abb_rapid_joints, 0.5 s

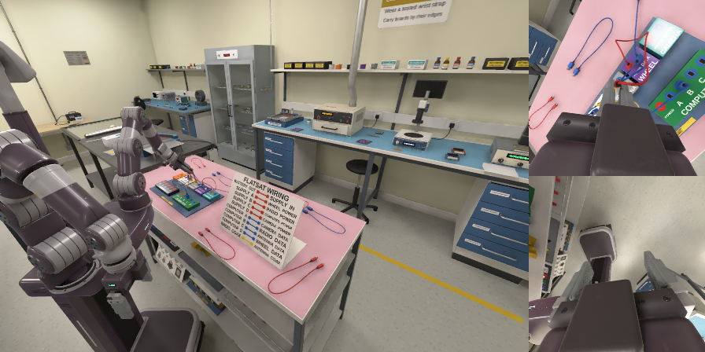R joints 19 -7 20 123 0 45 -19, 309 -273 217, 0 0 -100, 0 -100 0, 94. L joints 92 29 7 115 -110 -38 7, 172 600 155, 57 23 -79, -21 -89 -41, 12. Torso joints 740. Base. Camera 676 -645 773, -2 88 -47, 100 1 -3
T_ROB_R: MoveAbsJ [18.8,-7.3,19.8,122.8,0.0,44.8,-18.8], vmax, fine, tool0;
T_ROB_R: g_MoveTo 94.0;
T_ROB_L: MoveAbsJ [92.3,28.7,6.8,115.2,-109.8,-37.9,6.8], vmax, fine, tool0;
T_ROB_L: g_MoveTo 11.5;
Set_torso [739.9];
Set_base [0.0,0.0,0.0];

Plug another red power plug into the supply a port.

T_ROB_R: MoveAbsJ [18.8,-7.4,19.8,122.8,0.0,44.8,-18.8], vmax, fine, tool0;
T_ROB_L: MoveAbsJ [108.3,33.8,3.6,111.8,-114.0,-37.6,38.4], vmax, fine, tool0;
T_ROB_L: g_MoveTo 0.3;
Set_base [0.1,-0.1,0.0];
